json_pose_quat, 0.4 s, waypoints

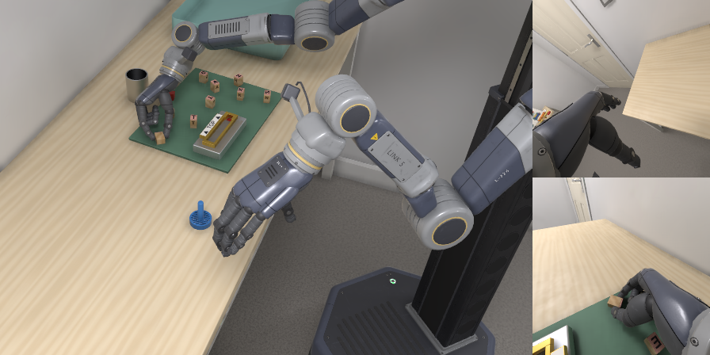R 557 -438 22, 5 57 -82, 100 -9 0, 6, tips 16 32 125, 16 62 125, 6 43 73, -10 41 65, -21 39 59. L 583 120 272, 0 0 -100, -100 0 0, 96, tips 15 12 123, 21 -106 124, 4 -106 125, -13 -107 122, -28 -104 102. Base. Camera 900 698 985, -36 -64 -68, -90 44 7
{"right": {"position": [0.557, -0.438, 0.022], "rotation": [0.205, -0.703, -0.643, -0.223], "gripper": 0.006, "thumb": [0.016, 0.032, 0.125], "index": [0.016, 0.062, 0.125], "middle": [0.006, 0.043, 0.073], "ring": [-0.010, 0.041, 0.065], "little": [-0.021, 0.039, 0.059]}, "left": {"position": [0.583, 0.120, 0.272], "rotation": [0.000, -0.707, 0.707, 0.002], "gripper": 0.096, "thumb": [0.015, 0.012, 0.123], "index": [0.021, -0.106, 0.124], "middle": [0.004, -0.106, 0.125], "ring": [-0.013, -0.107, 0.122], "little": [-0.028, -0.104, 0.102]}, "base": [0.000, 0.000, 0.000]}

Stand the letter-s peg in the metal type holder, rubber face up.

{"right": {"position": [0.558, -0.438, 0.037], "rotation": [0.204, -0.703, -0.644, -0.222], "gripper": 0.000, "thumb": [0.016, 0.042, 0.122], "index": [0.017, 0.053, 0.122], "middle": [0.006, 0.043, 0.069], "ring": [-0.010, 0.041, 0.060], "little": [-0.020, 0.039, 0.055]}, "left": {"position": [0.583, 0.119, 0.271], "rotation": [0.001, -0.707, 0.707, 0.001]}}
